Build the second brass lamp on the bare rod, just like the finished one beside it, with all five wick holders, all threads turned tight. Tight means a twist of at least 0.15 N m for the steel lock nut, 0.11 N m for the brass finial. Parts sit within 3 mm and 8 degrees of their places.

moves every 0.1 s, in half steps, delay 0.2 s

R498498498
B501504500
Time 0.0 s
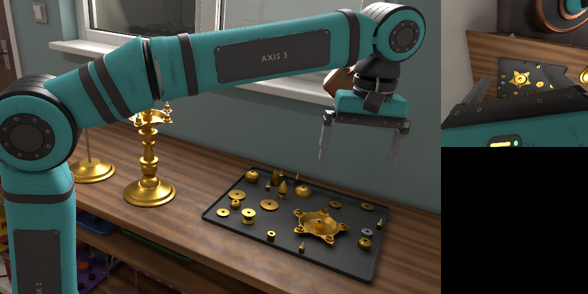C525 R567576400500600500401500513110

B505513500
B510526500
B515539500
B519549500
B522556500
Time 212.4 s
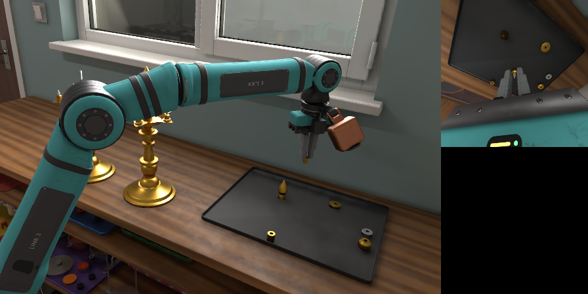C525 R561609480501600500596499528013

R371432542
R370432542502502501500
R370434542
R370436540
R369438541
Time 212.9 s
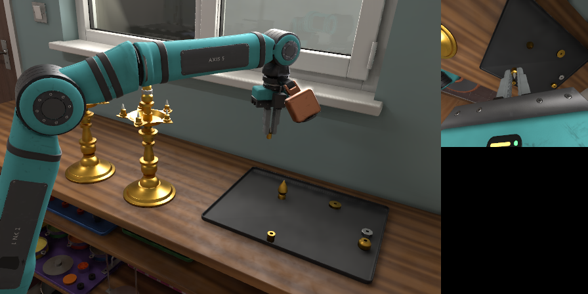C525 R533595490501600500597499526013

R369440539
R365442538
R366444536500502500500
R364444536
R362446535
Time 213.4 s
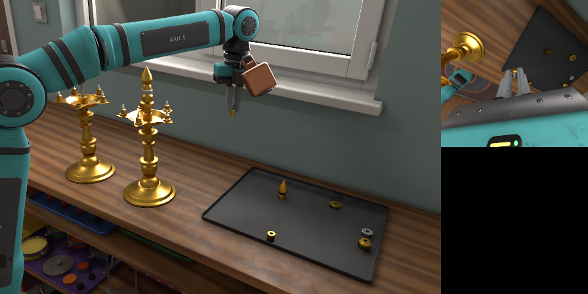C525 R506584498501600500597499526013

R363450534
R361454532
R359460527
R355466524
R352474519
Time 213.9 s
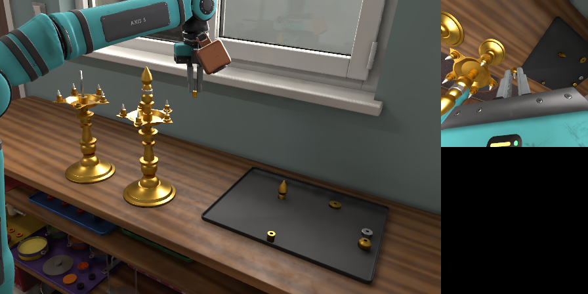C525 R481575504502600500597499525013

R351480515501498502500
R351490508
R350498504
R352506498499498502500
R350514495499496502500
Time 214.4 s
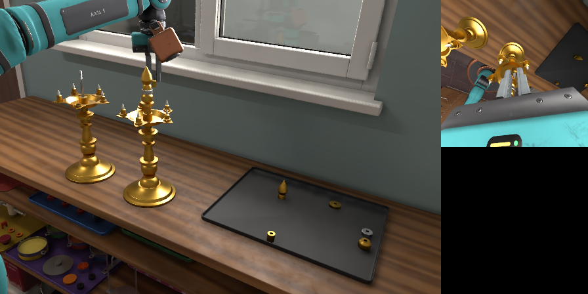C525 R448572508501600500597499526013

R353520492
R354526489501496502500
R354530486502496501500
R358534486
R375536487499496502500
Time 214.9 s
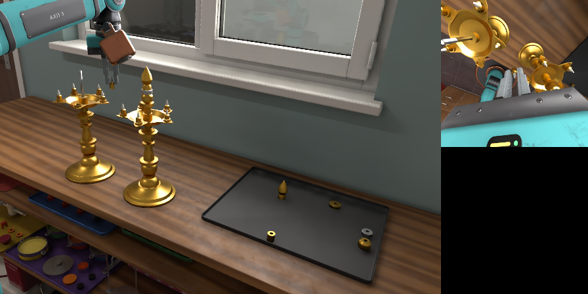C525 R422576506501600500596499528013

R399536489499496502500
R435538493
R466536496
R488526498
R498514499
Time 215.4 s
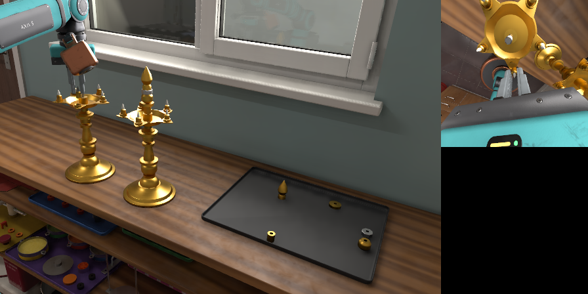C525 R402584504501600500595499530013

hold
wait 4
R501500496
hold
hold
R501498498
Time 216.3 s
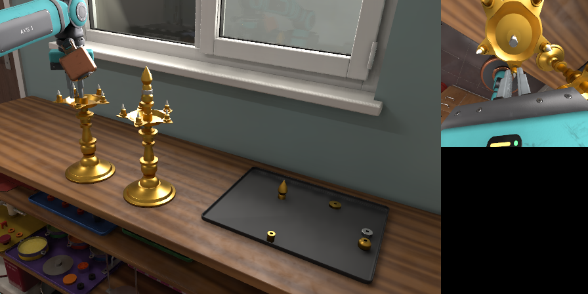C525 R402586504501600500595500530013

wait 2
R499502497
R499504497
R499508497
R499510497
R501510498
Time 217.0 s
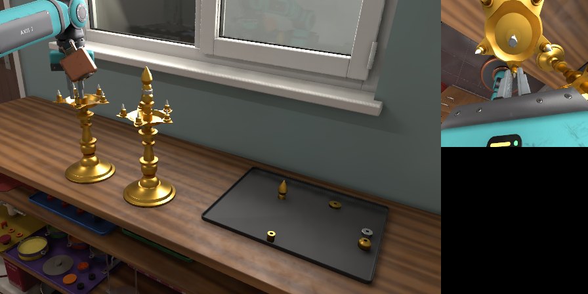C525 R402587504501600500595500530013

R501510498
hold
hold
hold
R499500497500500500514
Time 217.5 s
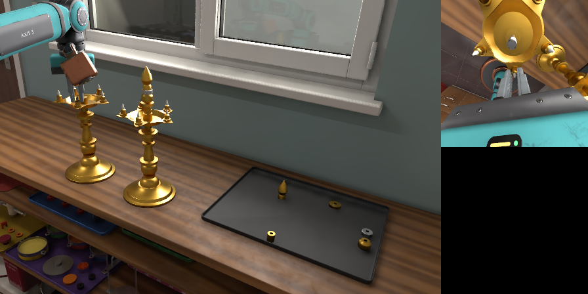C525 R402589504501600500595500530013

hold
hold
hold
R501494498
R501478498
R501462496
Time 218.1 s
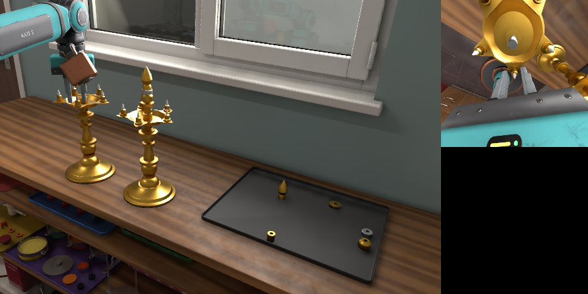C525 R402589504501600500595500530027

R506448487502502501500
R515448473502504501500
R532466443506510502500
R550490417508516502500
R563514395510520503500
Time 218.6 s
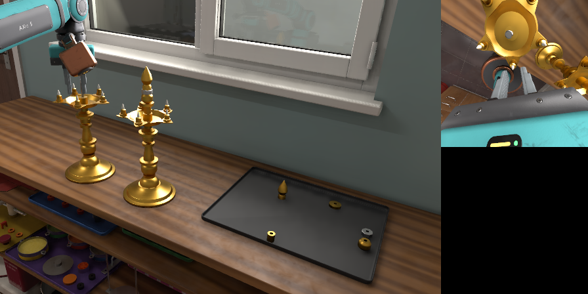C525 R405581501500600501596500528027

R570528388510522501500
R576538389508522500500
R581542392508524499500
R588546399508522499500
R595548406510522499500
